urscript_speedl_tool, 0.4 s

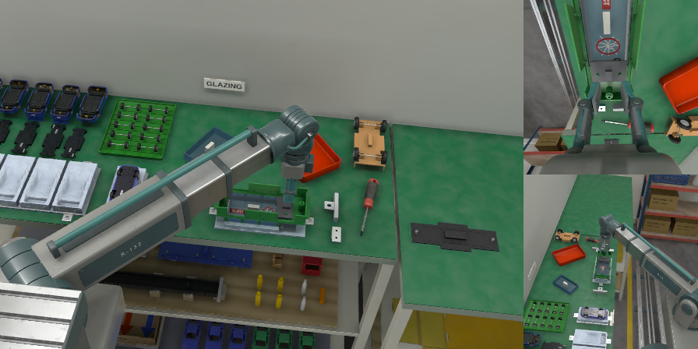R 135 1229 1051, 0 100 0, 8 0 100, 31. Base. Camera 1337, 4 74 67, 100 -5 0

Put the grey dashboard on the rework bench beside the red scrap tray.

speedl(in_tool([0.000, 0.000, 0.017, 0.00, 0.00, 0.00]), a=5)
rq_move(203)
set_base([0.000, 0.000, 0.000])
